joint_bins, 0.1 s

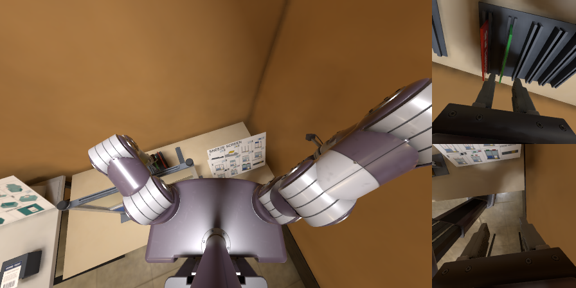R joints 53 -4 33 124 -2 33 105, 194 -373 1229, -7 6 -100, 39 -91 -9, 59. L joints 41 69 58 44 -11 -16 4, 383 458 864, 34 23 -91, -56 83 0, 34. Torso joints 973. Base. Head 0 62. Camera 5 0 1829, 47 0 -88, 0 -100 0

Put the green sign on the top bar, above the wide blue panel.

128 128 128 128 128 128 128 161 128 143 119 119 126 131 130 92 128 128 128 128 128 128
